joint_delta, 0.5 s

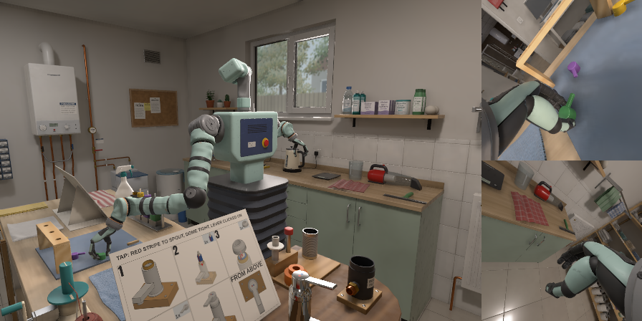R joints 58 15 105 139 -40 -93 23, 30 -561 290, 0 0 -100, -72 -69 0, 40, tips 12 13 104, 18 66 105, 3 66 105. L joints -26 25 33 93 24 -73 78, 137 649 24, 0 0 -100, -10 -99 0, 21, tips 12 -20 105, 18 -54 106, 4 -54 106. Torso joints 456. Base. Camera -973 1001 571, 69 -70 -17, -71 -70 -1

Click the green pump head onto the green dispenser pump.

R500500500500500500500501t500500500i500500500m500500500 L485502514552535457492482t502478493i499516494m500507497 B500500500
